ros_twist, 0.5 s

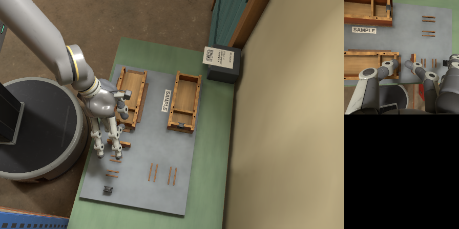R 584 -196 114, 40 -15 -90, -17 -98 8, 16, tips 0 -21 176, 30 121 161, 0 18 178, -30 122 160. Base. Camera 672 -510 969, 8 37 -93, 100 2 9

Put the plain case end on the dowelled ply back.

twist: {linear: {x: 0.009, y: -0.103, z: -0.050}, angular: {x: 0.00, y: 0.00, z: 0.00}}
gripper: {position: 0.015}
thumb: {thumb_x: 0.000, thumb_y: 0.000, thumb_z: 0.000}
index: {index_x: 0.000, index_y: 0.000, index_z: 0.000}
middle: {middle_x: 0.000, middle_y: 0.000, middle_z: 0.000}
ring: {ring_x: 0.000, ring_y: 0.002, ring_z: -0.002}
cmd_vel: {linear: {x: 0.000, y: 0.000}, angular: {z: 0.000}}
